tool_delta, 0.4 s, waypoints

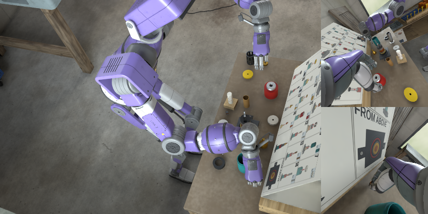R 34 1493 562, 0 100 -3, -3 -3 -100, 1, tips 15 34 124, 16 55 126, 6 44 69, -10 40 61. L 106 1345 1036, 0 100 0, 11 0 99, 55, tips 15 -11 124, 24 -81 125, 6 -82 125, -10 -40 66. Base. Camera 1527, -20 82 53, 97 23 0

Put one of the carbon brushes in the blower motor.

R498485425499502469499t501512497i502488496m500500496r500501496 L500500500t500500500i500500500r500500500 B500500500
